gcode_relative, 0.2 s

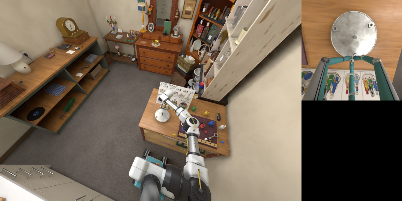R 664 85 880, 0 1 -100, 43 91 1, 7, tips 0 -10 198, 8 5 198, -8 5 198. Base. Camera 46 23 1971, 51 20 -84, 37 -93 0

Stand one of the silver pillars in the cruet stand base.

G91 G1 X0.2 Y-0.5 Z-4.9 A0.5 B-0.2 C0.0 S13.2
